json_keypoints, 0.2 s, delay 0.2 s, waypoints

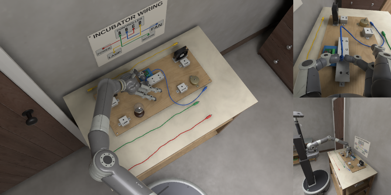R 722 -318 61, -8 -80 -59, -100 10 1, 11, tips 0 -19 157, 30 95 176, 0 15 159, -30 107 171. Base. Camera 225 46 1453, 28 -20 -94, -60 -80 0
{"arm": {"points": [732.5, -221.6, 131.9, 737.8, -319.1, 60.6, 707.1, -316.1, 60.8], "thumb": [0.0, -18.9, 156.8], "index": [30.3, 94.8, 176.5], "middle": [0.0, 15.2, 159.3], "ring": [-30.3, 107.2, 170.8]}, "base": [0.0, 0.0, 0.000]}

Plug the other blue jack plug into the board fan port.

{"arm": {"points": [708.6, -218.9, 193.8, 733.5, -309.6, 116.2, 690.8, -312.1, 117.2], "thumb": [0.0, -23.4, 157.9], "index": [30.3, 121.3, 159.7], "middle": [0.0, 21.8, 160.3], "ring": [-30.3, 122.0, 159.0]}, "base": [0.9, 0.0, 0.000]}
